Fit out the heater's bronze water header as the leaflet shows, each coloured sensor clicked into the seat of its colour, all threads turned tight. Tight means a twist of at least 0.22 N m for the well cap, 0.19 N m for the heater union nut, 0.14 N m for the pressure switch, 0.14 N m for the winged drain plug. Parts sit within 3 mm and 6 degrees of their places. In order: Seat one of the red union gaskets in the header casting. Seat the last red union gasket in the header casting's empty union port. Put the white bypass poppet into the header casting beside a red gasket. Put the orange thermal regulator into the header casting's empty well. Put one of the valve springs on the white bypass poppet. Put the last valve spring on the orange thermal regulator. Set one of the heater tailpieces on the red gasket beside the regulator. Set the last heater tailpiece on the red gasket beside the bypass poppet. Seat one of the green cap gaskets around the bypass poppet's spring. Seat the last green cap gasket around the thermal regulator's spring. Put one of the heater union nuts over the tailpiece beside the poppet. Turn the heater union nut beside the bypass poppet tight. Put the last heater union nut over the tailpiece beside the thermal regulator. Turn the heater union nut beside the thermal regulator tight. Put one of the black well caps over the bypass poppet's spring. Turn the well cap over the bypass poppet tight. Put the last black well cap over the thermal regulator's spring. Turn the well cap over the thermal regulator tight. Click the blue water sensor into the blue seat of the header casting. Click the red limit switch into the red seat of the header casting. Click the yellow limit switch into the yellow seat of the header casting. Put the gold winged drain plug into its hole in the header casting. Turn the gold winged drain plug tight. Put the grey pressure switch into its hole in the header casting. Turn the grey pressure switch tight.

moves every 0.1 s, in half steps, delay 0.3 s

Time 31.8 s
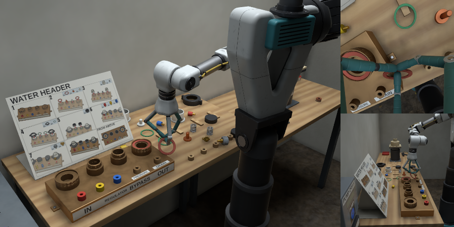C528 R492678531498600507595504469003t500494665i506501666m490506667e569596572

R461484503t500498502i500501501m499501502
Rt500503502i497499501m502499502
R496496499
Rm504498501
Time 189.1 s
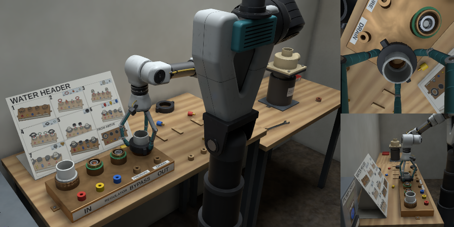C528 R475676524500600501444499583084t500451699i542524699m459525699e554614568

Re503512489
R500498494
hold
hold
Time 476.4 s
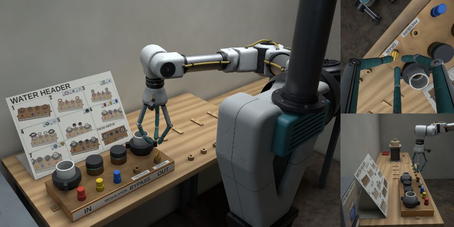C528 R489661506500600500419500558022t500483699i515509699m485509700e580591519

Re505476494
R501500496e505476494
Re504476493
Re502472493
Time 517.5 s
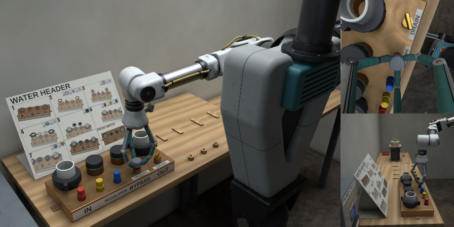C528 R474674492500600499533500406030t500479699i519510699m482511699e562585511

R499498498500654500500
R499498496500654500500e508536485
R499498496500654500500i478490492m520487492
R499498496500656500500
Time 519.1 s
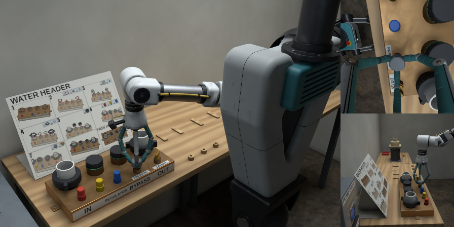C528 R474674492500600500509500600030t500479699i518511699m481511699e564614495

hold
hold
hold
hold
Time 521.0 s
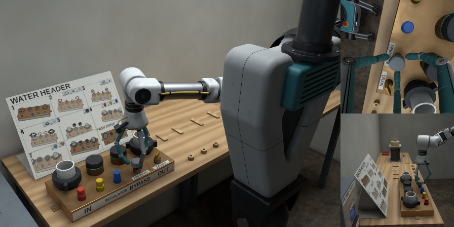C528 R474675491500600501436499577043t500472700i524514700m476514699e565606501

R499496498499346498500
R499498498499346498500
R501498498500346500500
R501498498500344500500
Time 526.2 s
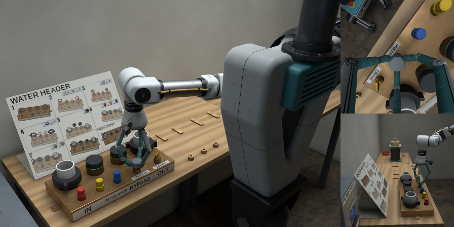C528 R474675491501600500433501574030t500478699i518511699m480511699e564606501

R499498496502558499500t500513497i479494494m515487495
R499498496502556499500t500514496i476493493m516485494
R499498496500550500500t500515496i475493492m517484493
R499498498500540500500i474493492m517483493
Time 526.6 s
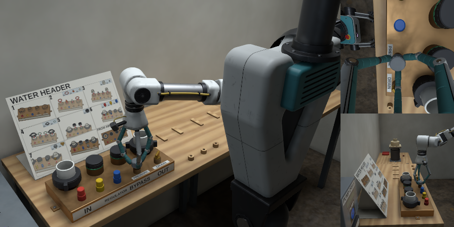C528 R474675491500600499484501599030t500479699i520509699m482513699e565612497

R498498499500530500500i475494492
R499498498500496500500i474495492m516482493
Ri473497492m514481493
hold
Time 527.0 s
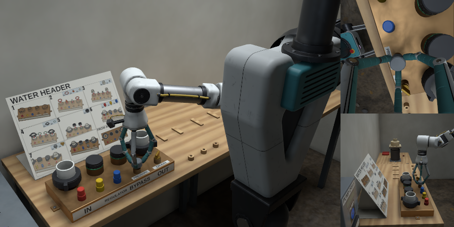C528 R474675491500600500510500600030t500479699i521508699m484513699e565614495

hold
Ri473497492m515481493
Rt500512496i480494494m513487494
Rt500504499i492499498m505494498
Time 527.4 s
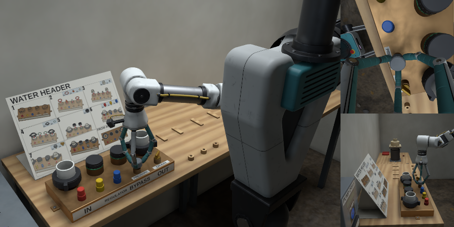C528 R474675491500600499506501600030t500479699i520509699m483512699e565614496

R499496496t500499500i501500500m499500500
R499494496t500499500i501501500m499500500
R499492496t500499500i501501500m498501500
R499486496t500498500i501502500
R501476498t500495500i504503500m496502500
R501460498t500492500i506505500m493503500
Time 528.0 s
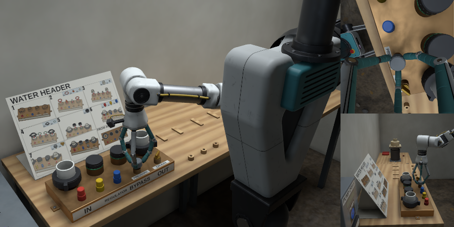C528 R474674491500600499506501600034t500477699i522510699m481514699e565614496

R501446498t500493500m493502500e498470523
R499432498i502503500e497446538
R499428498e498426551
R501444498i500501500e499438540
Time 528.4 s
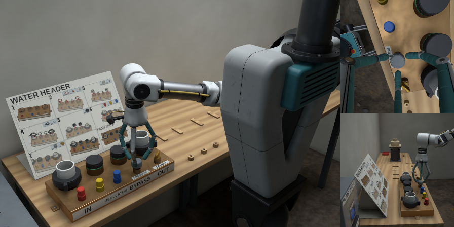C528 R474669491500600499506501600049t500469699i528515699m474517699e564612497

Re501462525
hold
hold
R499496498
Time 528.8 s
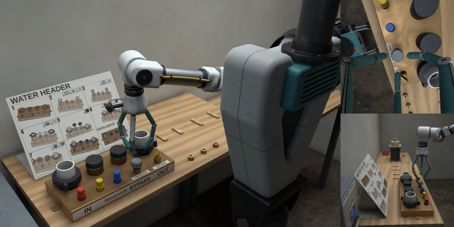C528 R474660491500600500506500600051t500468699i528516699m473517699e564603503

hold
R499488498t500494500i505503500m495502500
R499468498t500489500i510506500m490505500e501470516
R501440496t500484500i513508500m486507500e499436534
R505410490t500483500i515509500m485509500e498408544
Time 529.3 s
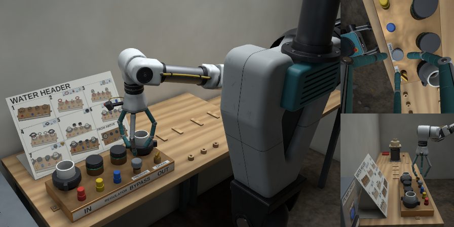C528 R474660491500600499506501600054t500467699i529517699m472517699e564602504

R513392482t500487500i512507500m488507500e501394548
R523390471i507504500e509388545
R529402464e513400536
R529420464e514426525
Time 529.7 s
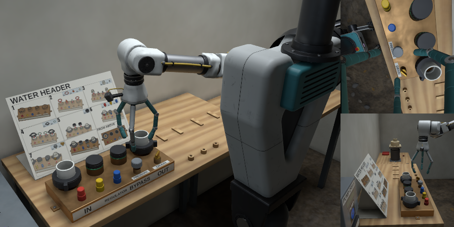C528 R475648491500600500506500600094t500446699i546527700m454527699e563590510

R523444471
R513468482
hold
hold
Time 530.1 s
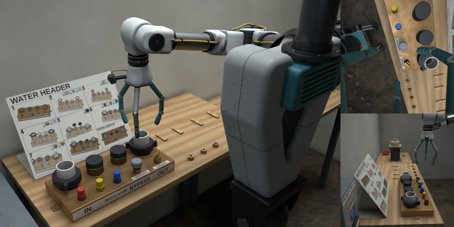C528 R479635486499600500506500600099t500444699i549528700m452528699e564578514

hold
hold
hold
hold
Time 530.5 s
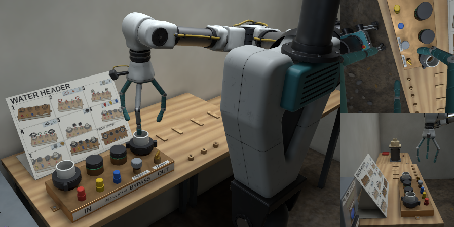C528 R480632485500600499506501600099t500444699i549528700m452528699e565576515

hold
hold
hold
hold
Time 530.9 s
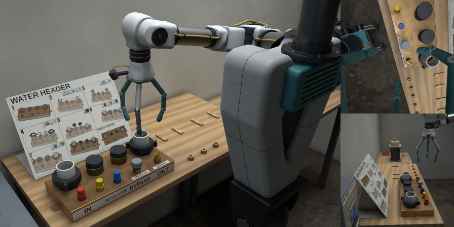C528 R480632485500600499506501600099t500444699i549528700m452528699e565576515

hold
hold
hold
hold
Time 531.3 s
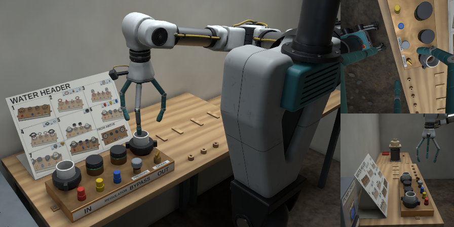C528 R480632485500600499506501600099t500444699i549528700m452528699e565576515

done
